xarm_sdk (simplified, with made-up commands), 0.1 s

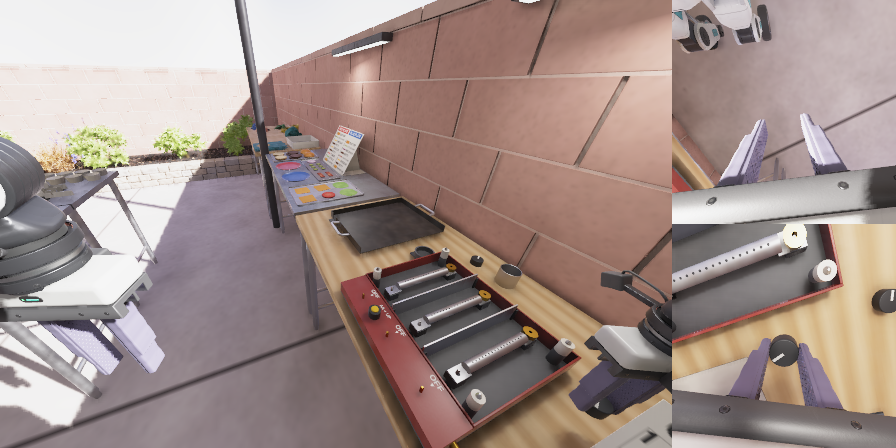R 308 -440 935, 0 0 -100, -12 -99 0, 37. L 330 270 1065, 0 0 -100, 0 100 0, 47. Base. Camera 160 -3 1381, 85 -3 -52, -3 -100 0
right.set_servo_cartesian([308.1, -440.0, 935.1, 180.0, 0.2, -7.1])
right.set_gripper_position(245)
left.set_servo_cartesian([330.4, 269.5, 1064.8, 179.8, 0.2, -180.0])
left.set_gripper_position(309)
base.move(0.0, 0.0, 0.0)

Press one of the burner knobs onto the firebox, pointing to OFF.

right.set_servo_cartesian([332.9, -412.8, 939.1, 180.0, 0.2, 12.4])
right.set_gripper_position(178)
left.set_servo_cartesian([330.6, 269.5, 1064.7, 179.8, 0.3, -180.0])
base.move(0.2, 0.1, 0.0)
